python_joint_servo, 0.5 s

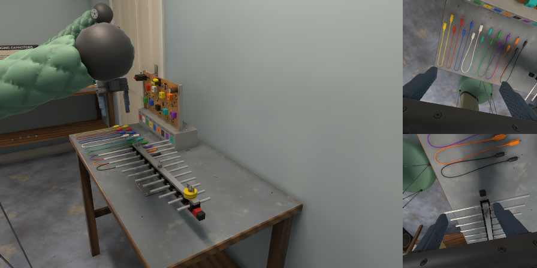R joints 110 -1 -94 103 -75 95 168, 546 254 234, 10 -22 -97, 92 40 0, 80. L joints 129 88 -97 123 109 -116 67, 491 535 368, 0 0 -100, 47 -88 0, 110. Torso joints 551. Camera 674 -834 577, 17 91 -38, 98 -17 3
right.servo_j([1.924, -0.012, -1.647, 1.793, -1.302, 1.657, 2.933])
right.gripper.move(0.080)
left.servo_j([2.259, 1.534, -1.695, 2.143, 1.909, -2.023, 1.168])
left.gripper.move(0.110)
torso.move(0.551)

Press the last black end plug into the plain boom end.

finish()
